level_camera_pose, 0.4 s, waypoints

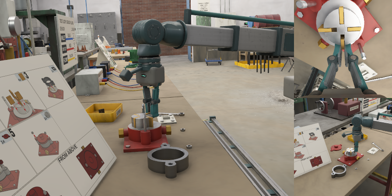R 2 227 925, 0 100 0, -73 0 68, 5. Base. Camera 302, -1 20 98, 100 5 0
R501557481500600500427500568005 B500500500

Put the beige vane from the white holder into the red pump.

R501557481500600500427500568020
